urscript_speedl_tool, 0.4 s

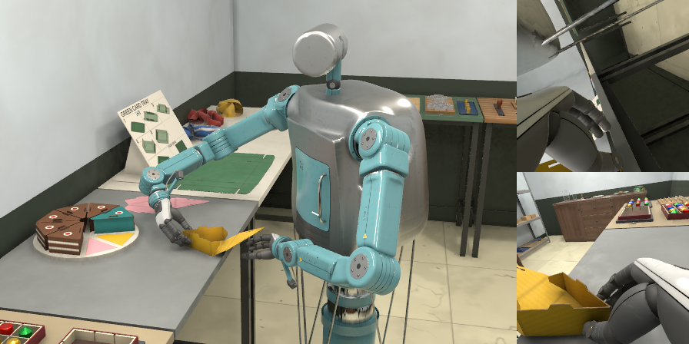R -204 771 1725, 72 67 -17, -28 5 -96, 20, tips 16 26 124, 21 65 125, 4 57 126. L -30 798 1693, -88 34 34, -33 9 -94, 34, tips 15 -22 124, 21 -71 125, 4 -71 126. Base. Camera 1598, 0 31 95, 100 0 0

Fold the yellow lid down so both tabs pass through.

speedl(in_tool([0.000, 0.000, 0.000, 0.00, 0.00, 0.00]), a=5) # right
rq_move(211) # right
set_thumb([0.000, 0.000, 0.000]) # right
set_index([0.000, 0.000, 0.000]) # right
set_middle([0.000, 0.000, 0.000]) # right
speedl(in_tool([-0.036, -0.005, -0.004, -0.02, 0.45, -0.80]), a=5) # left
rq_move(165) # left
set_thumb([0.000, 0.000, 0.000]) # left
set_index([0.000, 0.000, 0.000]) # left
set_middle([0.000, 0.000, 0.000]) # left
set_base([0.000, 0.000, 0.000])
